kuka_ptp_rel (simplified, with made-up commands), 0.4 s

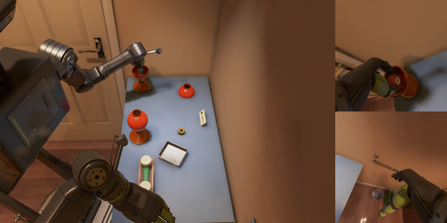R joints 77 41 -58 114 -125 99 -120, 498 -155 388, 0 0 -100, 100 0 0, 96, tips 15 -12 123, 21 106 124, 4 106 125, -13 107 122, -28 104 102. L joints -15 27 51 104 -7 -103 71, 156 654 138, -1 1 -100, 50 -87 -1, 35, tips 15 -22 125, 24 -71 126, 6 -72 126, -10 -40 66, -22 -39 60. Torso joints 436. Base. Camera 609 -373 1054, -18 63 -75, 96 29 1

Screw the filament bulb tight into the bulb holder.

L: PTP_REL {A1 -12.49, A2 -1.91, A3 5.44, A4 5.43, A5 17.39, A6 18.60, A7 -21.85}
L: GRIP(13.8)
L: SET_thumb({thumb_x 1.7, thumb_y -9.0, thumb_z -3.7})
L: SET_index({index_x -1.0, index_y 1.5, index_z -1.8})
L: SET_middle({middle_x 0.4, middle_y 1.9, middle_z -2.9})
L: SET_ring({ring_x 0.1, ring_y -0.5, ring_z -2.1})
L: SET_little({little_x 0.9, little_y 0.1, little_z -2.0})
